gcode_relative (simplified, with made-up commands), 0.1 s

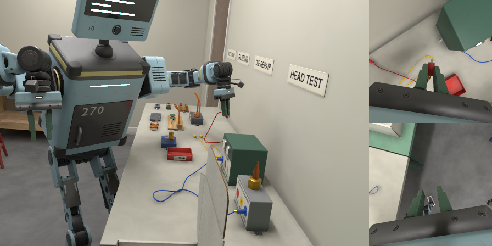R 397 -339 1070, 25 -5 -97, -19 -98 0, 28. L 339 516 1022, 21 4 -98, 13 -99 -1, 13. Base. Camera 1235 -586 1367, -70 66 -28, 66 74 8

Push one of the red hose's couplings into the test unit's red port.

T2 G91 G1 X9.1 Y-26.1 Z-0.2 A0.2 B-1.1 C4.0 S0.0
